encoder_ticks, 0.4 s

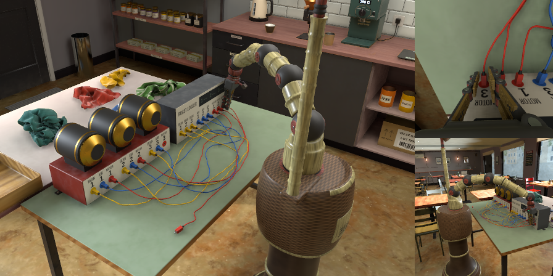R joints 35 56 18 45 9 53 -45, 736 -450 68, 18 2 -98, -9 100 1, 24. Torso joints 307. Base. Camera -507 1333 1135, 53 -68 -51, -78 -62 1
2445,2689,2257,2557,2147,2650,1541,24,307,0,0,2048

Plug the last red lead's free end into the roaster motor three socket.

2451,2622,2282,2613,2151,2640,1519,24,307,0,0,2048
